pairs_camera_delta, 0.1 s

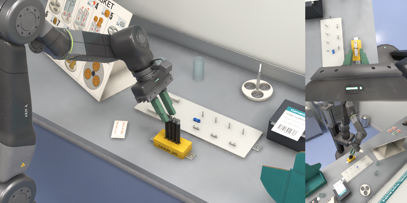R 41 34 1377, 43 83 35, -58 55 -60, 22. Camera 1062, -3 -75 -66

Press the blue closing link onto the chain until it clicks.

position x=+0 y=-6 z=-5 rotation rx=+0.1 ry=+0.0 rz=-0.1
